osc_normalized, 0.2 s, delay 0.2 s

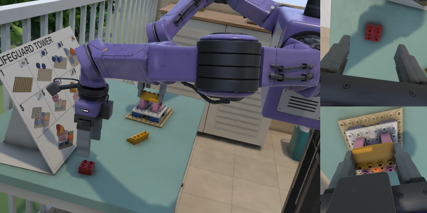R 466 -42 85, 0 0 -100, 100 -4 0, 63. L 512 325 82, 0 0 -100, 13 -99 0, 74. Base. Camera 221 987 515, 18 -90 -40, -96 -26 14

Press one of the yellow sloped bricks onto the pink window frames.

[0.000, 0.000, 0.000, -0.003, 0.000, 0.013, -0.82, 0.000, 0.000, 0.000, 0.000, 0.000, 0.000, -0.57, 0.000, 0.000, 0.000]
